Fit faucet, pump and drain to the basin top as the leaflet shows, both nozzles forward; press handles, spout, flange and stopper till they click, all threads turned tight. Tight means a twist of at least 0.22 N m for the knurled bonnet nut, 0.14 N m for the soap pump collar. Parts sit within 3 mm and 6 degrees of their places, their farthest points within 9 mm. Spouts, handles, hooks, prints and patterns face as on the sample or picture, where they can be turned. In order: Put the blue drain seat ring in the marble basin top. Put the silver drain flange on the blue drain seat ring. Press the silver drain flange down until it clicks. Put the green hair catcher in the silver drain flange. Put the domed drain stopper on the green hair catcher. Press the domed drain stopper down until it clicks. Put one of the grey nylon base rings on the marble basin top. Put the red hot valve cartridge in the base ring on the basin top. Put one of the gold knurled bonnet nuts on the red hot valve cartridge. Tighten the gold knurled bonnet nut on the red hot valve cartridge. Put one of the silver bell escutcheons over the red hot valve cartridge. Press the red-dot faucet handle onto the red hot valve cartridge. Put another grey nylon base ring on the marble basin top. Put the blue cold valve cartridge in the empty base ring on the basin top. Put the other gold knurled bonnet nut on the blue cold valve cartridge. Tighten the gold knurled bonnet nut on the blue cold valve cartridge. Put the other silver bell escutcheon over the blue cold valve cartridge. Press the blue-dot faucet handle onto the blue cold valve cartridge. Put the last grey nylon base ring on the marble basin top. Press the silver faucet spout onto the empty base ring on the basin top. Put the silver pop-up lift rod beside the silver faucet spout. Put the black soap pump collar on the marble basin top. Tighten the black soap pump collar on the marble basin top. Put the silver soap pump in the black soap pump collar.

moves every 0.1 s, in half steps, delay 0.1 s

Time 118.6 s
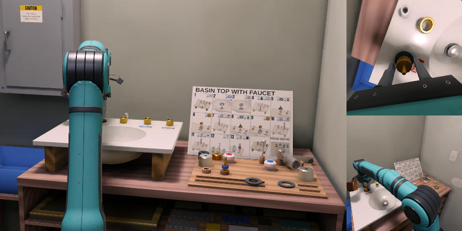C512 R428592658500600501564500423051

R501498497500390500500
R501498497500420500500
R501496497500456500500
hold
hold
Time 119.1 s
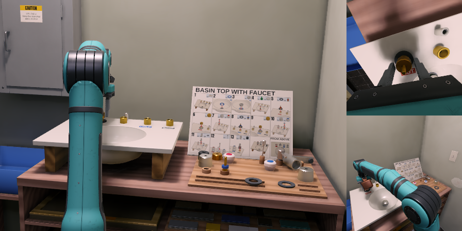C512 R428592658500600500599501485051

hold
hold
R501498497499514498485
R502498499499534498500
R500498500500570500500
R502498499500604500494
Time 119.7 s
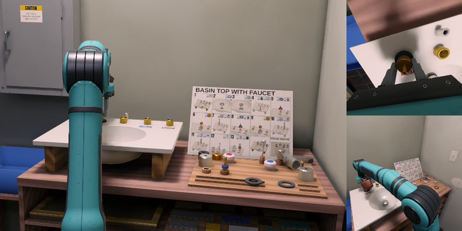C512 R427592658500600500598500481040

R502498499500628500500
R502498499500638500494
R502498499500642500500
R502498499500642500500
R502498499500642500500
